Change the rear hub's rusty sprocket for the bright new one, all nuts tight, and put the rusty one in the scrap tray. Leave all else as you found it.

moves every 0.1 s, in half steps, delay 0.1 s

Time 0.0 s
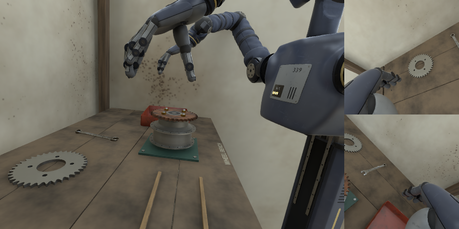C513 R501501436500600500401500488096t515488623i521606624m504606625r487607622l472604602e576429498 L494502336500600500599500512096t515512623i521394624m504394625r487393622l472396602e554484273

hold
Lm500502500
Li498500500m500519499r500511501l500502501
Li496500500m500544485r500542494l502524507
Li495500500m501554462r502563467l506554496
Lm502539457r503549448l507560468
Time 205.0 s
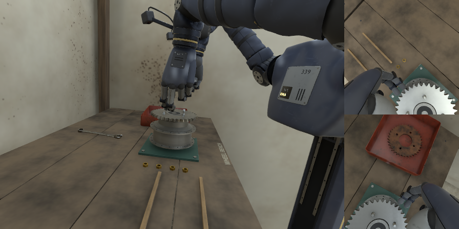C513 R509516404479578441513562577060t515509624i524584625m506584625r490540566l479539559e554430473 L501517371509575566524434572059t515491625i524416625m506418625r490460566l479461560e546481292

Lm500497500
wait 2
Lt500503500i499497500m500505498
Lt500509501i497490501m499522489
Lt500516500i495484500m499534472
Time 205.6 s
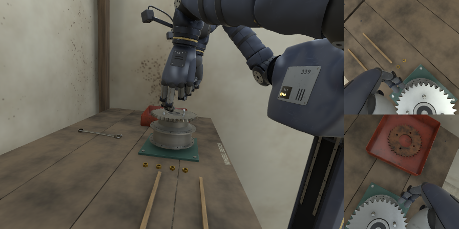C513 R509517404479578441513563577061t515509624i524584625m506585625r490540566l479539559e554430473 L501517371509575566524434572062t515495625i522410626m506424622r490460566l479461560e546481292

Lt500516498i494485498m500532458
Lt500512497i495491497m501518467
Lt500506498
Lm500502493
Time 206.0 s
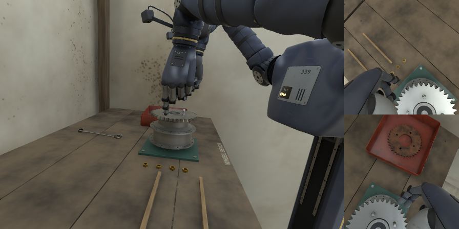C513 R509517404479578441513563577061t515509624i524584625m506585625r490540566l479539559e554430473 L501517371509575566524434572069t515511623i516398625m506457580r490460566l479461560e546481292

Lt500501500m500500495
hold
hold
hold
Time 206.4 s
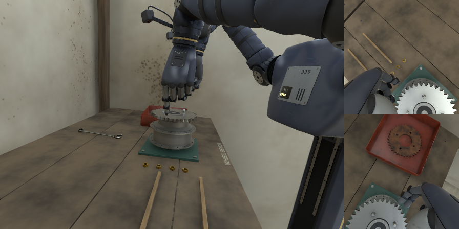C513 R509517404479578441513563577061t515509624i524584625m506585625r490540566l479539559e554430473 L501517371509575566524434572070t515512623i516399625m506457575r490460566l479461560e546481292

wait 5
R491496511504492501500 L502500494497508503500t500495501i499501500
R481492526510484503500 L505500488496516507500t500485501i499509500
R466486545516472506500 L507502482495528512500t500484499i500510500
R455482558522462505500e487534544 L511502478494540516500t500487495i500508498
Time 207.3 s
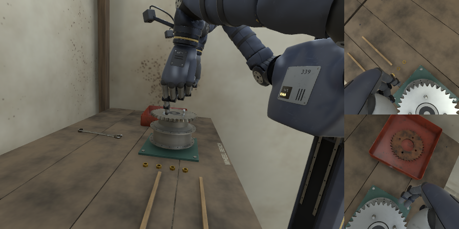C513 R506515408483580443505559581061t515509624i524584625m506585625r490540566l479539559e554431475 L502517369512577563532437570056t515502624i515406626m506457575r490460566l479461560e547481290

R448480569526456506500e477554556 L512502473493548518500t500489488i500509488
R445480574528454510500e480558556 L513502472492550519500t501489485i501511482
R442478574528452510500e482558550 L514502470492550519500t501489488i501510485
R445478574529452509500e490546541 L515502469492550519500t501488493i501510493
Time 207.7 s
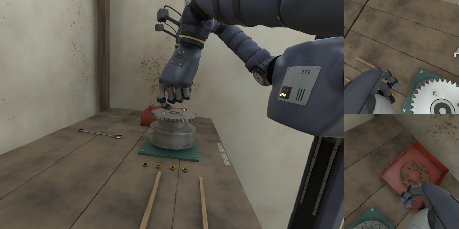C513 R495511424495590456473541587061t515509624i524584625m506585625r490540566l479539559e550443488 L504518363522582553564447556032t516486610i516421611m506457575r490460566l479461560e552482283

R446478572529454509500e500528531 L514502470493550521500t500492498i501510499
R446478569528452510500e503528531 L516502471493550521500i500505500
R447478571528452510500e506526531 L516502471491550521500t500499500i501505500
R447480573528454510500e510518526 L516502471491550521500t500501500
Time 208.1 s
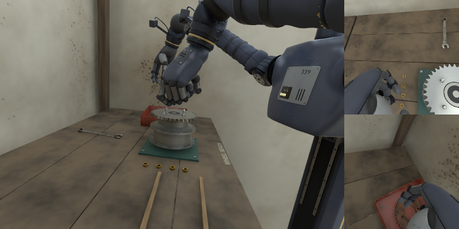C513 R483507441503597476440521577061t515509624i524584625m506585625r490540566l479539559e550450495 L508519355526589538588462529018t517476607i517430608m506457575r490460566l479461560e559484275

R448480569528454510500e512512523 L516502471493550521500t500499500
R454482563525458508500e509518523 L516504471493550521500t501497500
R465486546519468505500e505524522 L513518477492550519500t500499499i500502499l500500499
R477492531513478506500e503520515 L510534488492550519500t501496498i501506498m501500498r500500498l500500498
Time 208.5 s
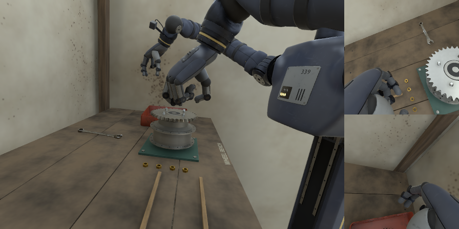C513 R472503457502600497416503555061t515509624i524584625m506585625r490540566l479539559e552454500 L512521348523595521597479490014t517474606i518434608m506457575r490460566l479461560e567487268

R487496515 L507552498492550519500t500499500i500501500m501500500r500500499l500500499
R497498503 L503566505492550519500t500495499i500504499m500500498r500500498l500500499
L501574508493550521500t500500501i499497501m500500501r500500501l500500501
R501500498500500500500 L502576510493548521500e514534493
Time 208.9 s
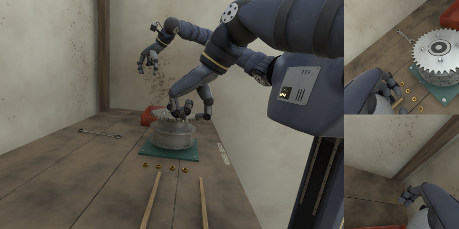C513 R470502459500600500414500551061t515509624i524584625m506585625r490540566l479539559e553455501 L512534349513599508589492455009t517471606i518437607m506457573r490460565l478461559e570495266

R500500500 L502574510492546519500e509526495
L502568510493544518500
L501552506496534515500
L500534503498522509500
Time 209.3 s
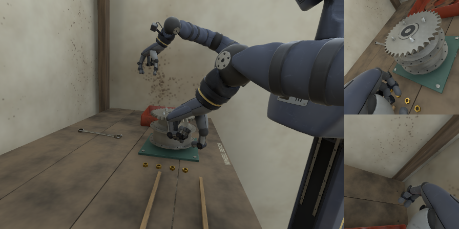C513 R470502459500600500414500551061t515509624i524584625m506585625r490540566l479539559e553455501 L512548350503600501572498431012t517472606i517434608m507457574r490460566l478461560e572500265

L502516501499510504500
L502504501
hold
hold
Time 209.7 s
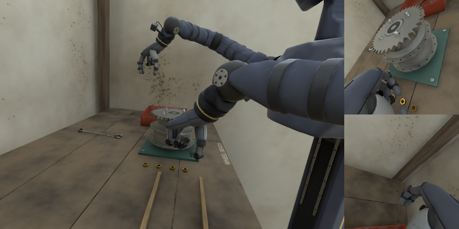C513 R470502459500600500414500551061t515509624i524584625m506585625r490540566l479539559e553455501 L512551350500600500567500426012t517472606i517434608m507457574r490460566l478461560e572501265

L501510498500498500500
L501522498500496500500
L501536498500494500500
L501544498500492500500
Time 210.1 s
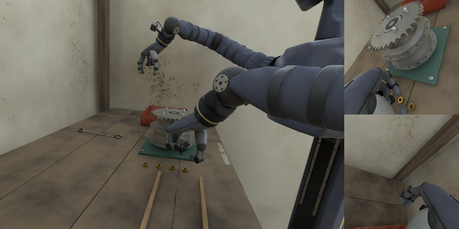C513 R470502459500600500414500551061t515509624i524584625m506585625r490540566l479539559e553455501 L512557350500600500570500429012t517472606i517434608m507457574r490460566l478461560e573503265

L501540498500494500500
L500532497500496500500
L500522500
L500512500
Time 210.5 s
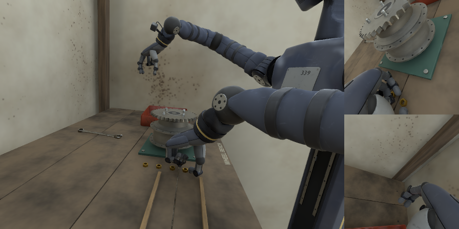C513 R470502459500600500414500551061t515509624i524584625m506585625r490540566l479539559e553455501 L512563350500600500572500430012t517472606i517434608m507457574r490460566l478461560e573507266

hold
hold
hold
Lt501496500i501504500
Lt501495500i501505500
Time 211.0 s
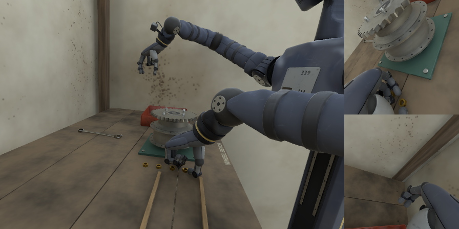C513 R470502459500600500414500551061t515509624i524584625m506585625r490540566l479539559e553455501 L512563350500600500572500430010t517471606i518435608m507457574r490460566l478461560e573507266

hold
Li500505500
Lt500499500
Lt500498500i500504500
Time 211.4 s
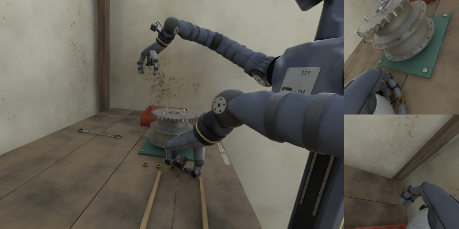C513 R470502459500600500414500551061t515509624i524584625m506585625r490540566l479539559e553455501 L512563350500600500572500430003t518467606i518441607m507457574r490460566l478461560e573507266

Lt500501500i500500501
Lt500499499i500502499m500500499r500500499l501500499
Lt501497498i501504498m500500497r500500497l501500497
hold
Lt500496498i501504498m500500497r500500497l501500497
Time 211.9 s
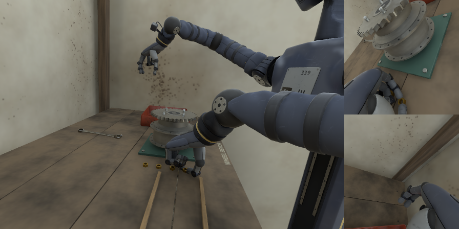C513 R470502459500600500414500551061t515509624i524584625m506585625r490540566l479539559e553455501 L512563350500600500572500430002t518466606i519442607m507457572r490460564l479461558e573507266

L500496500m500500497r500500497
L500488500m500500497r500500497l500500498
L500466500m500500497r500500497l500500498
L502442501i500505498m500500497r500500497l500500498
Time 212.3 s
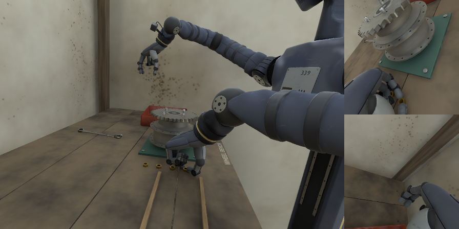C513 R470502459500600500414500551061t515509624i524584625m506585625r490540566l479539559e553455501 L512562350500600500572500430002t518466606i519442607m507457569r490460561l479460555e573506266

L498420506e493464499
L497408513500502500500t500497499i501505498m500500497r500499498l500499498e485454503
L494406526500504500500
L490412541500506500500
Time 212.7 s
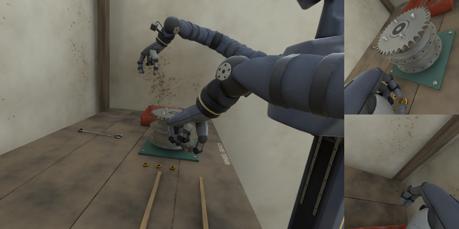C513 R470502459500600500414500551061t515509624i524584625m506585625r490540566l479539559e553455501 L512544351499600500571500430002t518466606i518442608m507457565r490460558l479460552e570497266

L481424554500508500500m500499498r499499499l500499499
L472442565
L459462572500504500500
L449482577m500499500r500498499
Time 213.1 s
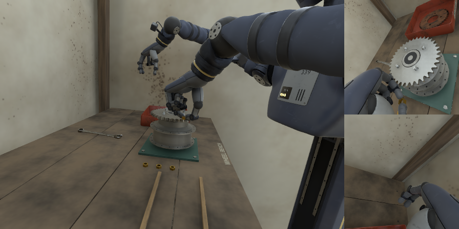C513 R470502459500600500414500551061t515509624i524584625m506585625r490540566l479539559e553455501 L505528366500600500568500426002t518466606i519442608m507456563r490459557l478459551e557492277

L447496573e443488567
L454504563500500500500e453490560
L469506541e473498540
L485506521e485504521
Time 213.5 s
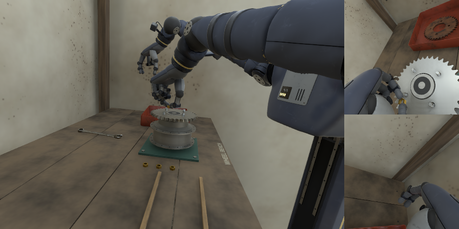C513 R470502459500600500414500551061t515509624i524584625m506585625r490540566l479539559e553455501 L496528379501600499567499426003t518466606i519442608m507455563r490457556l478459551e546490290

L494504508
hold
hold
hold
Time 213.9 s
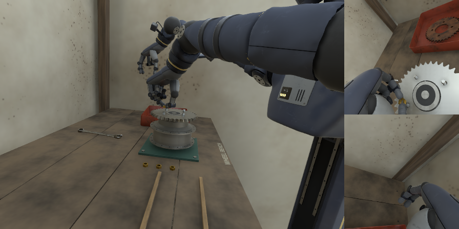C513 R470502459500600500414500551061t515509624i524584625m506585625r490540566l479539559e553455501 L495529381500600500567500426003t518466606i519442608m507455563r490457556l478459551e546491291

L497506497
L495512496
L497514497
L500512497
L501508498
